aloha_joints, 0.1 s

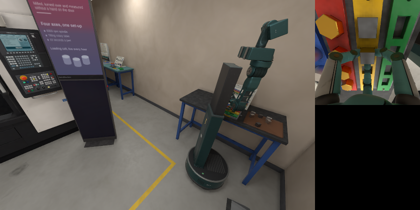R joints -95 -3 110 -37 -89 -121, 124 309 49, 3 -2 -100, -87 -49 -1, 30, tips 0 -26 152, 22 13 152, -16 9 150. Torso joints 824. Base. Camera -509 -1096 775, -17 85 -50, 97 22 4
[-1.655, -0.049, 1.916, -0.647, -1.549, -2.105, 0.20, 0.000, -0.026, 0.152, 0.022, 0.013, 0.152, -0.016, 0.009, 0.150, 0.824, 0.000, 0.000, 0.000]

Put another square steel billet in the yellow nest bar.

[-1.656, -0.049, 1.916, -0.648, -1.549, -2.104, 0.06, 0.000, -0.021, 0.149, 0.016, 0.008, 0.149, -0.013, 0.007, 0.149, 0.824, 0.000, 0.000, 0.000]
